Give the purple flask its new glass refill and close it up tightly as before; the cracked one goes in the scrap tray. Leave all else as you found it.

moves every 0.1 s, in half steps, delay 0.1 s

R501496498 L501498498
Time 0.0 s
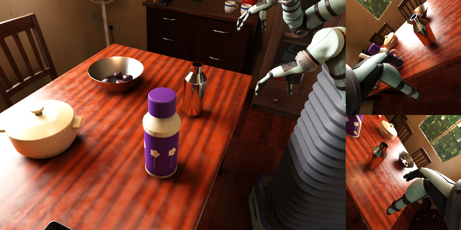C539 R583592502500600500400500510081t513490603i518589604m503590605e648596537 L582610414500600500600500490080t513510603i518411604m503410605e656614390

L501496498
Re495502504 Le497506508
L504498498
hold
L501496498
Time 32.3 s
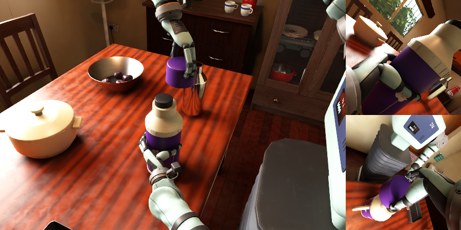C539 R510579396499600500545500411069t512499605i518580605m503579605e562505429 L497639388542497591591500458080t514513602i519403598m504402600e537620280

R563572528499524497500e549536549
R544590517501522498500e528550540
R525598509500520500500
R514602504500518500500
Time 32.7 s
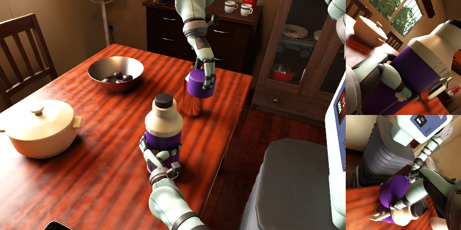C539 R524595403500600500527500404069t512499605i518580606m503579605e574512441 L497639388542497591591500458080t514513602i519403598m504402600e537620280

R507602500500518500500 Lt499467503i499518505m498517502
R504602498500518500500
R501602498502518501500
R501602498502518501500
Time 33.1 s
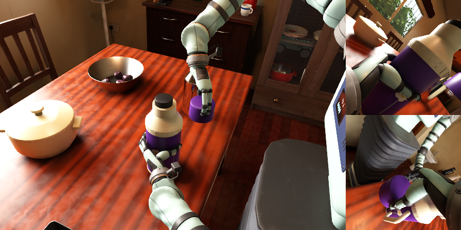C539 R526619404501600500513499401069t513499605i518580606m503579605e570526444 L497639388542497591591500458080t514513602i518403598m504402600e537620279

R501602498501520503500
R501602498501520503500
R501600498502516501500
R501594498502514501500
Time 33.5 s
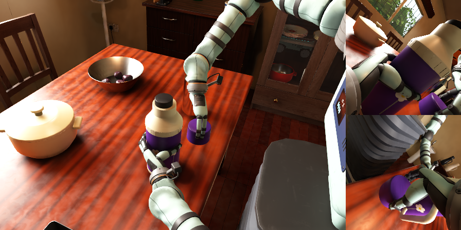C539 R526642404500600500499500400069t513499605i518580606m503579605e566542445 L497639388542497591591500458080t514513602i518403598m504402600e537620279

R499570497
R499542497501504503500
R499524497
R501516498
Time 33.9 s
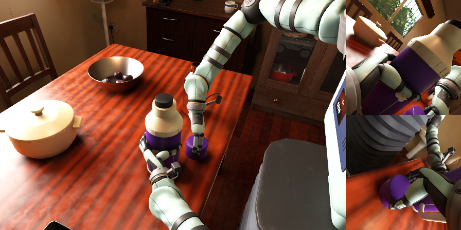C539 R526659404500600500492500400069t513499605i518580606m503579605e565556443 L497639388542497591591500458080t514513602i518403598m504402600e537620279

hold
hold
R501502498
hold
R501496498500500500500 Lt498467503m500517503
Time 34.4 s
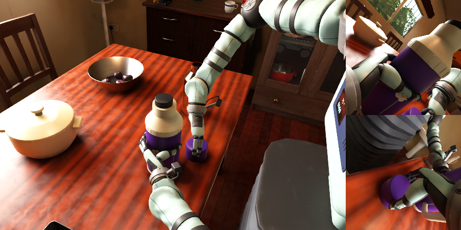C539 R526661403500600500491500400069t513498605i517580606m503579605e565558443 L497639388542497591591500458080t514513602i518403598m504402600e537620280

hold
hold
hold
hold
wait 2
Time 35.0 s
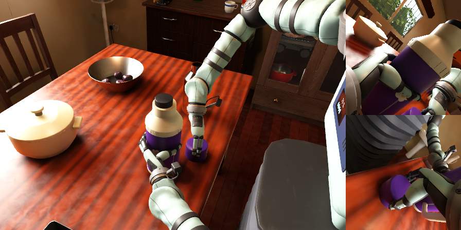C539 R526660403500600499491499400069t513498605i517580606m503579605e565558443 L497639388542497591591500458080t514513602i518403598m504402600e537620279

hold
Rt502527500i499484501m501489500
R501500498t501513501i499492501m501495500
R501502498503498499500t499500500i500500501m500499500
Rt499499500i500501500m500501500
Rt499499500i500501500m500502500
Rt500499500i500502500m500502500
R500496500t500498500i500503500m500503500
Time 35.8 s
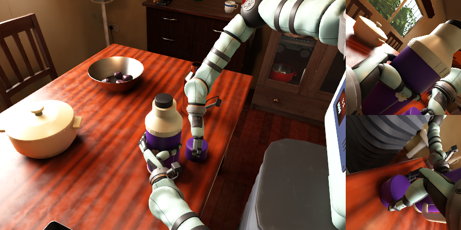C539 R526661403500600500492500400074t512495604i517582606m503581605e564558443 L497639388542497591591500458080t514513602i518403598m504402600e537620280

R500472500t500492497i500509497m500510499
R501444498500502500500t500489496i500511495m500511498 Lt497467503i500518505
R502420497500510500500t500493497i500507497
R501404498500518500500i500504498
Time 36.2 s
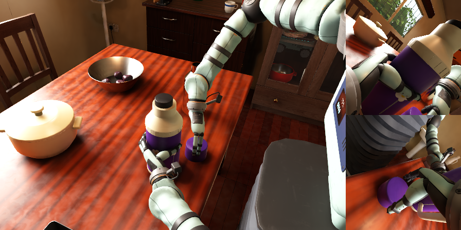C539 R526655404500600500492500400081t512489602i517589604m503590604e565553444 L497639388542497591591500458080t514513602i518403598m504402600e537620279

R501398498498520499500
R499396497498520499500
R498394496498518499500
R496396495501518498500
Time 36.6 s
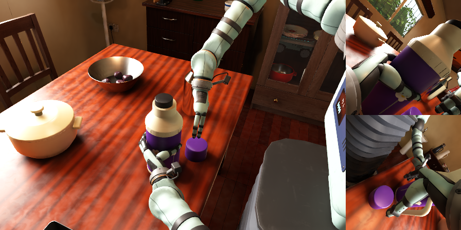C539 R526633404499600500477500403081t512486601i517590604m503593603e572535447 L497639388542497591591500458080t514513602i519403598m504402600e537620279

R490398493501520498500
R483398489498522499500
R476400486498524499500e529442488
R468406483500524500500t500502501i501502499m501499501e519454486
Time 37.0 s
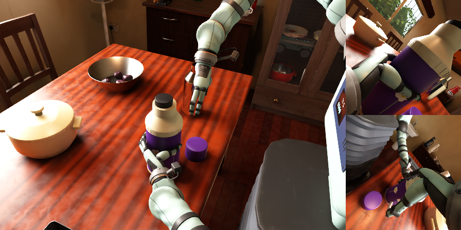C539 R524611402500600500462500407081t512486601i517590604m503593603e579518445 L497639388542497591591500458080t514513602i519403598m504402600e537620279

R464426481500522500500e504462483
R464446481500520500500i500499500m500498501
R469464482500518500500t500503501i500498500m500499500
R472474484500514500500t500508502i500493502m500496500
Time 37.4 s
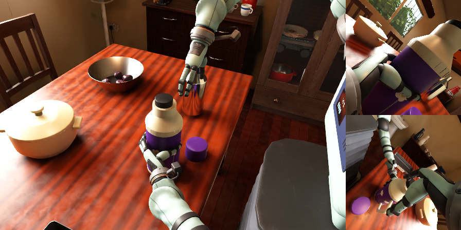C539 R516595399500600500447500415081t512487602i518588605m504592604e581508442 L497639388542497591591500458080t514513602i519403598m504402600e537620279

R474482485500512500500t500503502i501500500m500495501
R474486485500510500500i500500499m500497501
R472488484500510500500t500501501i500502499m500497501
R469492482500512500500t500507501i500501499m500494501
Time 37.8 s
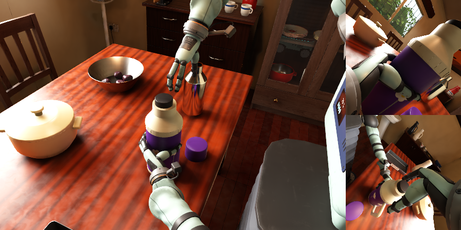C539 R510591396501600500439501421081t512491604i518582606m504588605e577504437 L497639388542497591591500458080t514513602i519403598m504402600e536620279

R463498480499512502500i500502499
R459504478499512502500i500503498m500495500
R463518480500514500500t500504500m500496500
R468530483502514501500t500501500i500506498m500500499
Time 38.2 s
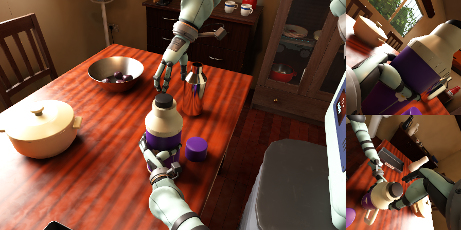C539 R502591392501600500432500427070t513498605i518579607m504582606e569503433 L497639388542497591591500458080t514513602i519403598m504402600e537620279

R483522489502510501500t500510501i500499500m500497500
Rt500501500i500503499
Ri500503498
Ri500505498
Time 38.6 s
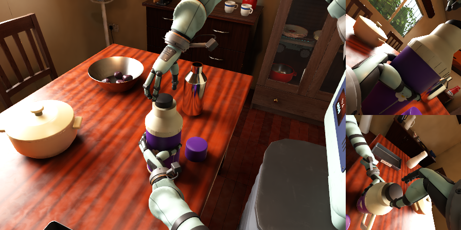C539 R497595389501600500427501432062t513504605i517577607m504579605e563503429 L497639388542497591591500458080t513513602i519403598m504402600e537620279

R501498498i500505498
hold
Ri501504498
Rt501508501i500502500m500497500
Rt500499500i500506499m499500500
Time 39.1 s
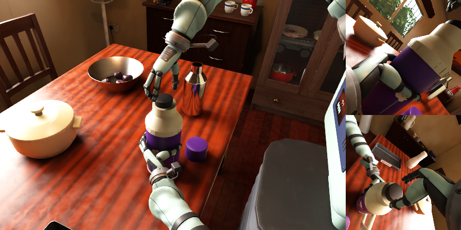C539 R497595389501600500427501432065t512501605i517579607m504578605e563503429 L497639388542497591591500458080t513513602i519403598m504402600e537620279

Ri500503499m500501500
R501506498t500496499i500501499
R503518499t500499499i500501499m500499500
R503524499t500503500m500495500
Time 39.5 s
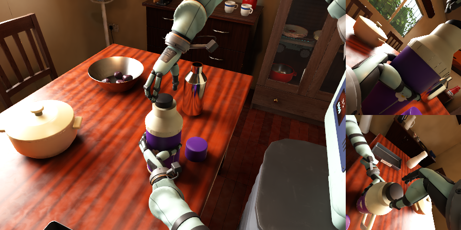C539 R497597389501600500427501432066t512501605i517579607m503578605e562504429 L497639388542497591591500458080t513513602i519403598m504402600e537620279

R504524498t500505500
R504516498t500505500i501508498m500495500
R501506498t500504500m500495500
Rt500504500m500495500
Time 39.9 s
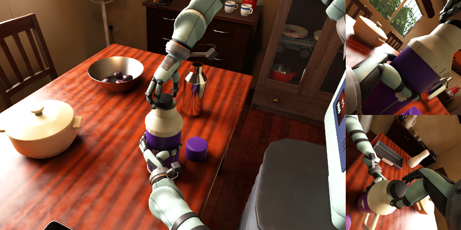C539 R498602390501600500427501432060t513505605i518583606m503573605e560507430 L497639388542497591591500458080t513513602i519403598m504402600e537620279

Rt500504500m500495500
Rt500504500i500501500m500495500
Rt500504500m500499500
Rt500504500m500501500
Rt500509499i499494502m500496499
Rt502525495i499482503m500489497
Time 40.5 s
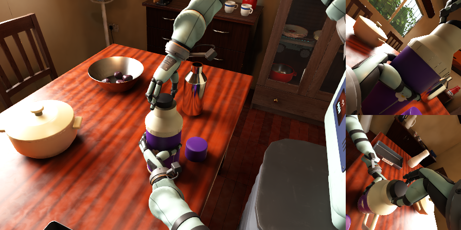C539 R497602390501600500427501432055t513510605i518587605m503569606e560507430 L497639388542497591591500458080t513513602i519403598m504402600e537620279

Rt503538487i499471502m500483495
Rt503538486i499473501m501481495
Rt503538484i500479497m501476493
hold
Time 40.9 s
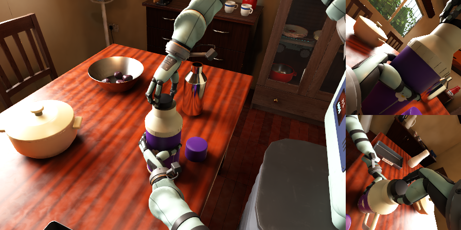C539 R498602390501600500427501432041t514516604i517571608m503569605e560507430 L497639388542497591591500458080t514513602i519403598m504402600e536620279

hold
R502490497i499481497
R502482497
R499476497
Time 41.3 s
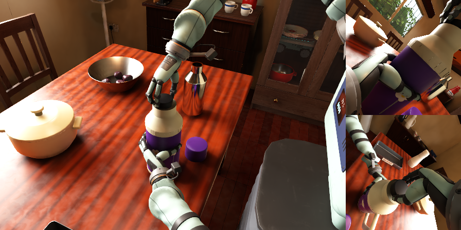C539 R498601390501600500427501432041t514516604i518570607m502568605e561507430 L497639388542497591591500458080t514513602i519403598m504402600e536620279

R501472498
R502462497
R502458497t501538484
R502470497
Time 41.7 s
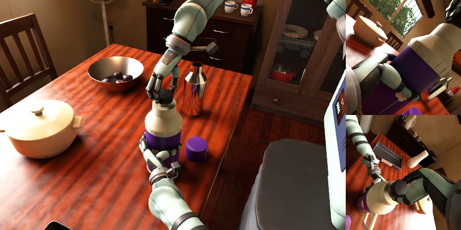C539 R498596390501600500427501432041t515516604i517570607m502568605e563504429 L497639388542497591591500458080t514513602i519403598m504402600e537620279

hold
hold
hold
hold
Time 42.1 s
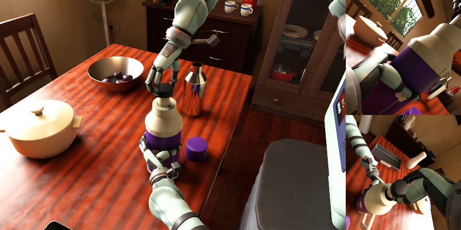C539 R498593389501600500427501432041t514516604i517570607m502568605e564502428 L497639388542497591591500458080t513513602i519403598m504402600e537620279

R503490499t500536486i500483499m502480495
R506478502t498531489i500487499m502482495
R520452513t498527491i500490499m502483495
R538430530t499524493i499492500m502483496
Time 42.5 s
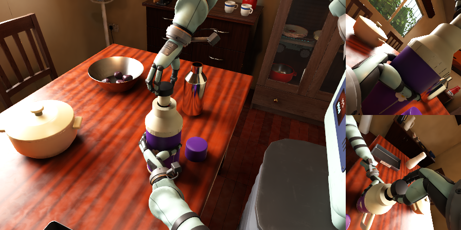C539 R498591390501600500427501432041t513516604i518571607m503569606e565501429 L497639388542497591591500458080t513513602i519403598m504402600e537620279

R562442548t500522494i499493500m501481495e591484536
R581468563t500521494i499494500e606512554
R588488570500500500500t500520495i499495500m501482495e613534558
R588500570e616552553
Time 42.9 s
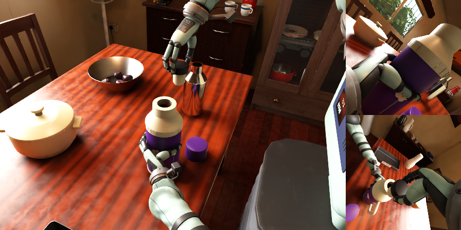C539 R510580400500600500427500432042t511516604i518571607m503569606e584498436 L497639388542497591591500458080t513513602i519403598m504402600e537620280

R586512566500498500500t500519496i499496500e612566545
R583526563500500500500m500483496e607576535
R575546557501506498500t501519496e593572523
R563568549501510498500i500497500e566562513
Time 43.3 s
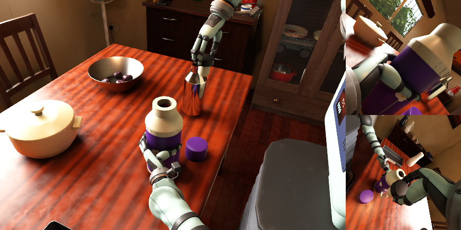C539 R528583415499600499427499432042t511515604i517571607m504569606e610511447 L497639388542497591591500458080t513513602i519403598m504402600e536620279

R547586538501516498500m501484496e533544508
R532596524501520498500e503524507
R518602509501520498500
R508604503501520498500
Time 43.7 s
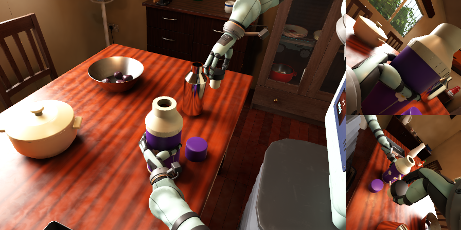C539 R539602424499600500419499441042t512515604i518571607m504569606e618521449 L497639388542497591591500458080t513513602i519403598m504402600e536620279

R503606499500518500500
R501606498502518501500
R501606498502518501500e407536510
R500604500502518501500
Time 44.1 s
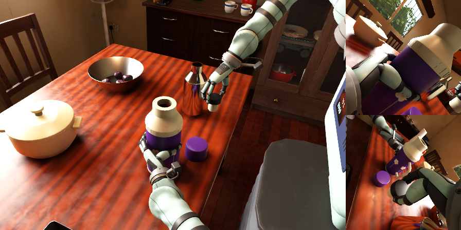C539 R540626425500600499412500453042t512515604i518571607m504569606e602525452 L497639388542497591591500458080t513513602i519403598m504402600e536620279

R500606500502518501500e448582509 Le502500504
R501600498502516501500e474592507
R501574498e491574503
R501544498t502519496i499497500
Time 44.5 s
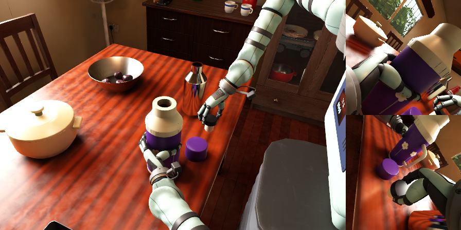C539 R540650425500600500406500465042t512515604i518571607m504569606e591542453 L497639388542497591591500458080t513513602i519403598m504402600e537620279

R501526498
R499518497
R499508497500502500500
hold
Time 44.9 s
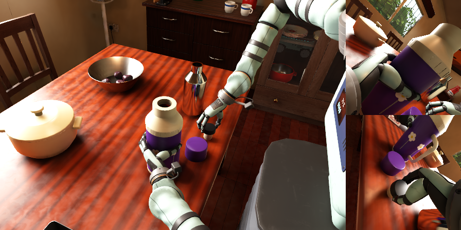C539 R540658425500600500406500466042t513515604i517571607m504568606e590550453 L497639388542497591591500458080t513513602i519403598m504402600e537620280

hold
R501498498
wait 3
Rt500516497i500498500m500487497
Rt500507499i500499500m500494499
Rt500499500i500501500m501500500 Lt498466504i499518505m500517503
Rt500499500m500501500
Rt500498500i500502501m500502500
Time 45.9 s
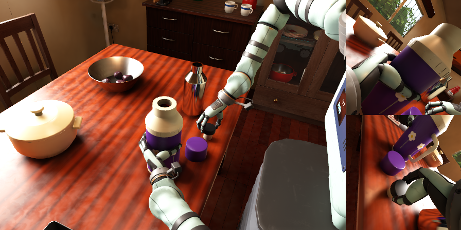C539 R540658425500600500406500466044t514514604i517572607m503569606e590550453 L497639388542497591591500458080t513513602i519403598m504402600e537620280

R501496498t500498500i500503501m500502500
R501478498t500495500i500505500m500505500
R499454497500502500500t500486500i500512497m500510500
R498426499500514500500t499487500i500513496m500508500
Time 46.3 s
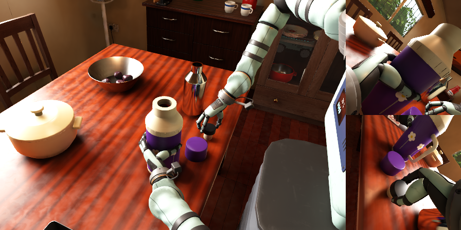C539 R540656425500600500406500467050t514511604i517575608m504572606e590548453 L497639388542497591591500458080t513513602i519403598m504402600e537620279

R498404499500528500500t499491500e518418498 Le499500504
R499394497500534500500e533418493
R499394494500534500500i500503499e544426491
R496394492500534500500i500502500e545436487
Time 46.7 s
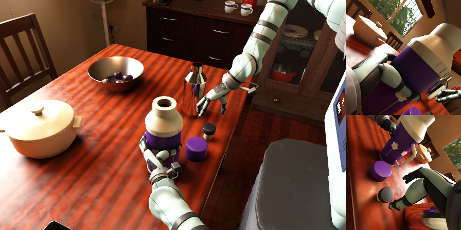C539 R539637425499600500401499484071t513498605i517584606m503580606e595532453 L497639388542497591591500458080t513513602i519403598m504402600e537620280

R488394489500536500500i501500500e548448486
R481398482500540500500i501499500e541466489
R475402476498544499500i500499500e518476491
R464408467499546497500i500497500e484480494
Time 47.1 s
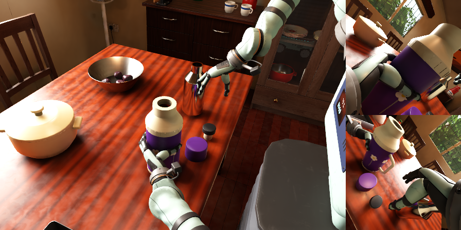C539 R537615423499600500401499512071t512498605i518584606m503580606e606521450 L497639388542497591591500458080t513513601i519403598m504402600e537620279

R454418457501550498500t500502500i500501500e440478493
R443436448500552500500t500501500i500501500
R431452442500552500500t500498500m500503500
R424472437500550500500t500495500m500504500
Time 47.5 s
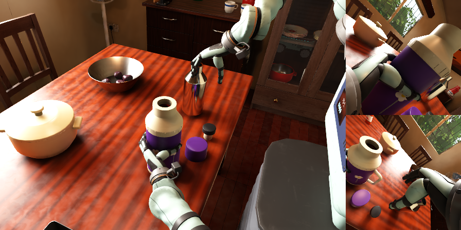C539 R527598414500600500412500547070t513499605i518584606m503580606e593515448 L497639388542497591591500458080t513513601i518403598m504402600e537620280

R422486434500546500500i500501500m500504500
R423494432502540501500t500497500m500503500
R424500433502536501500t500498500i500502500m500503500
R431518437499538502500
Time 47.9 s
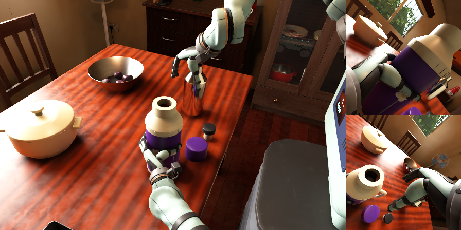C539 R510594400500600500434500575078t512494605i518585606m503584606e562507431 L497639388542497591591500458080t513513601i518403598m504402600e537620280

R443534448499540502500
R468524469500526500500t500499500
hold
R503498499
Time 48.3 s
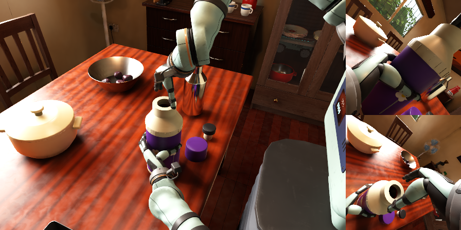C539 R497599389501600500455500590080t512493604i518584606m503586606e545510413 L497639388542497591591500458080t513513601i518403598m504402600e537620280

hold
hold
hold
R503512499
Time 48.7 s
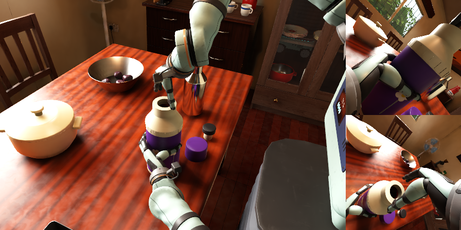C539 R498600389500600500455500589080t512492604i518584606m503586606e545510413 L497639388542497591591500458080t513513601i518403598m504402600e537620280

R503526502t500502501i500501500m500498500
R503532502t500504500i500498499m500496499
R503530502t500505500
R503516499t500504500i500497500m500495500
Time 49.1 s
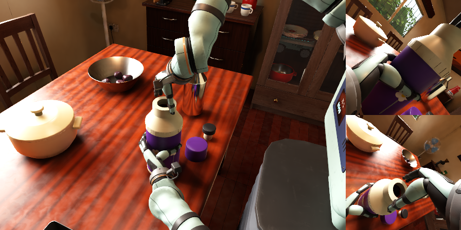C539 R498605390501600500455500589077t513495605i518584606m503585605e543513413 L497639388542497591591500458080t513513601i518403598m504402600e537620280

Rt500504500i500496500m500494501
Rt500505500i500495500m500494500
R503498499m500495500
Rt500504500i500496500m500495500
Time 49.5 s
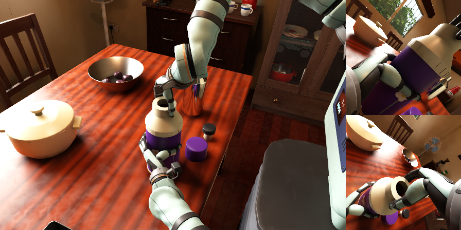C539 R498607390500600500455500589065t513500605i518578606m503578605e542515413 L497639388542497591591500458080t513513601i518403598m504402600e537620280

Rt500499500i500501500m500495500
Rt500508500i500495500m500498500
Rt501526498i499483500m500493499
R501502498t503542491i499473497m500487498
R501506498500496500500t503545488i499470495m500484497
R503506499500476500500t504546487i500469495m501483497
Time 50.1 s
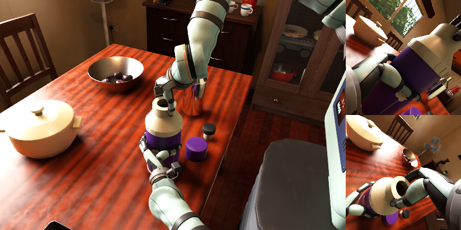C539 R498607390500600500455500589058t512505605i517575605m503575605e542515413 L497639388542497591591500458080t513513602i518403598m504402600e537620280

R502506501500454500500
R502506501500444500500i500468494
R501506498500440500500t496545486
R499506497500438500500e533516548
